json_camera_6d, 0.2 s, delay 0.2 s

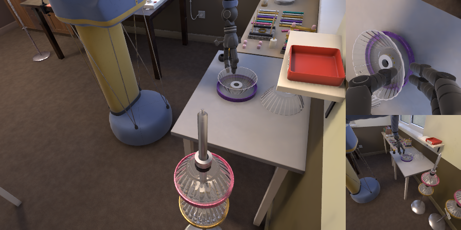R 310 -242 1166, 14 93 33, -3 -33 94, 26, tips 0 -25 177, 15 23 178, -15 23 178. Base. Camera 1500, -10 -69 -71
{"arm": {"position": [0.310, -0.242, 1.166], "rotation": [-0.990, 0.140, 0.014, -0.033, -0.331, 0.943], "gripper": 0.026, "thumb": [0.000, -0.025, 0.177], "index": [0.015, 0.023, 0.178], "middle": [-0.015, 0.023, 0.178]}, "base": [0.000, 0.000, 0.000]}

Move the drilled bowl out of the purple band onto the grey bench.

{"arm": {"position": [0.310, -0.242, 1.165], "rotation": [-0.990, 0.141, 0.015, -0.033, -0.331, 0.943], "gripper": 0.015, "thumb": [0.000, -0.020, 0.177], "index": [0.015, 0.017, 0.178], "middle": [-0.015, 0.017, 0.178]}, "base": [0.000, 0.000, 0.000]}
